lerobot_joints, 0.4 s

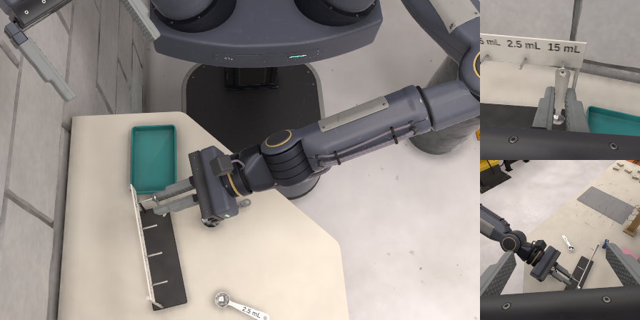R joints 22 -19 12 107 32 56 107, 410 -217 414, 64 51 -58, 67 -73 10, 110. L joints 13 79 52 95 -37 2 131, 488 -203 102, 17 -92 -34, -98 -18 -1, 12. Torso joints 542. Camera 724 -87 901, -36 2 -93, 5 100 0
{"right_j1.pos": 22.2, "right_j2.pos": -18.9, "right_j3.pos": 11.9, "right_j4.pos": 107.4, "right_j5.pos": 32.5, "right_j6.pos": 55.7, "right_j7.pos": 106.9, "right_grip.pos": 100, "left_j1.pos": 12.6, "left_j2.pos": 78.9, "left_j3.pos": 52.0, "left_j4.pos": 94.9, "left_j5.pos": -36.8, "left_j6.pos": 2.2, "left_j7.pos": 130.7, "left_grip.pos": 11, "t1.pos": 542.1}

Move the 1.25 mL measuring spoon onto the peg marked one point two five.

{"right_j1.pos": 22.2, "right_j2.pos": -18.9, "right_j3.pos": 12.0, "right_j4.pos": 107.2, "right_j5.pos": 32.4, "right_j6.pos": 55.8, "right_j7.pos": 107.1, "right_grip.pos": 100, "left_j1.pos": 16.9, "left_j2.pos": 83.5, "left_j3.pos": 59.1, "left_j4.pos": 87.0, "left_j5.pos": -40.0, "left_j6.pos": 13.2, "left_j7.pos": 127.6, "left_grip.pos": 9, "t1.pos": 540.9}
